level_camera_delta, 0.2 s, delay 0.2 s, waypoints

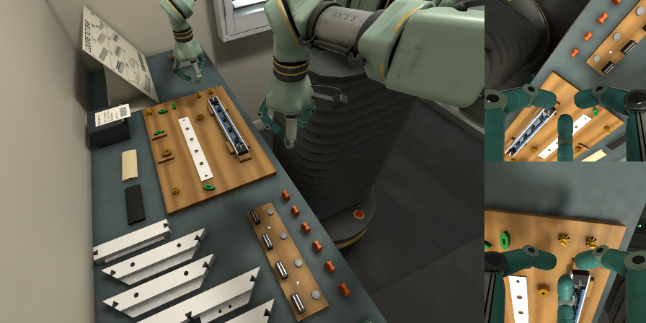R -213 512 822, 0 100 0, 100 0 -2, 24, tips 0 -20 132, 18 10 133, -17 10 133. L 62 398 399, 0 100 0, 1 0 -100, 24, tips 0 20 132, 17 -10 133, -17 -10 132. Base. Camera 1368, -6 77 64, 100 8 0

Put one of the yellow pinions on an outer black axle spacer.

R498524500499502500501t500500499i500500500m499500500 L500500500500500501499t500500499i500500500m500500500 B500500500
